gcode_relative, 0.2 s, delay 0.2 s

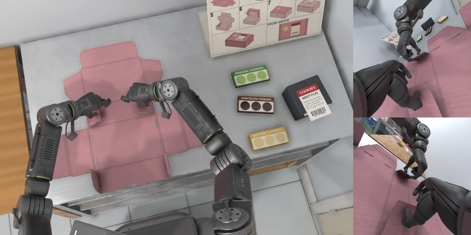R 568 -55 47, 9 25 -96, 33 91 26, 22, tips 14 14 92, 14 61 92, 5 37 62, -8 34 56, -18 33 50. L 569 57 47, 9 -25 -96, -33 91 -26, 22, tips 13 -14 93, 14 -61 91, 5 -37 62, -8 -34 56, -18 -33 50. Base. Camera 83 -89 1402, 28 -7 -96, -23 -97 0

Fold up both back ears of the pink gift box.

T1 G91 G1 X0.5 Y0.9 Z-2.9 A0.4 B-0.4 C0.0 S20.3
T1 M100 (thumb) -0.6 1.7 -0.4
T2 G91 G1 X0.5 Y0.5 Z-2.8 A-0.5 B0.0 C-0.1 S20.3
T2 M100 (thumb) -0.2 -1.3 -1.0
